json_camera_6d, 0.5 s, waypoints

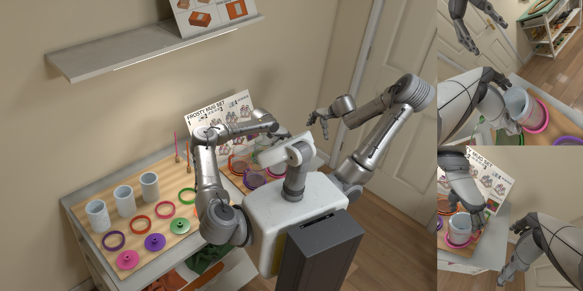R 463 -71 1721, -1 77 64, -42 -58 69, 104, tips 9 -10 133, 25 112 135, 7 113 135, -11 113 131. L 297 16 1776, 0 76 65, -94 22 -26, 90, tips 10 2 134, 26 -104 136, 7 -104 135, -11 -44 69. Base. Camera 1320, 1 -76 -64
{"right": {"position": [0.463, -0.071, 1.721], "rotation": [-0.907, 0.265, -0.329, -0.422, -0.585, 0.693], "gripper": 0.104, "thumb": [0.009, -0.010, 0.133], "index": [0.025, 0.112, 0.135], "middle": [0.007, 0.113, 0.135], "ring": [-0.011, 0.113, 0.131]}, "left": {"position": [0.297, 0.016, 1.776], "rotation": [0.341, 0.607, -0.718, -0.940, 0.220, -0.261], "gripper": 0.090, "thumb": [0.010, 0.002, 0.134], "index": [0.026, -0.104, 0.136], "middle": [0.007, -0.104, 0.135], "ring": [-0.011, -0.044, 0.069]}, "base": [0.000, 0.000, 0.000]}

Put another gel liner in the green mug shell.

{"right": {"position": [0.463, -0.071, 1.720], "rotation": [-0.907, 0.265, -0.328, -0.422, -0.585, 0.693], "gripper": 0.104, "thumb": [0.009, -0.010, 0.133], "index": [0.025, 0.112, 0.135], "middle": [0.007, 0.113, 0.135], "ring": [-0.011, 0.113, 0.131]}, "left": {"position": [0.227, -0.003, 1.735], "rotation": [0.342, 0.609, -0.716, -0.940, 0.221, -0.261], "gripper": 0.101, "thumb": [0.009, 0.008, 0.134], "index": [0.026, -0.110, 0.136], "middle": [0.007, -0.110, 0.135], "ring": [-0.011, -0.044, 0.071]}, "base": [0.000, 0.000, 0.000]}
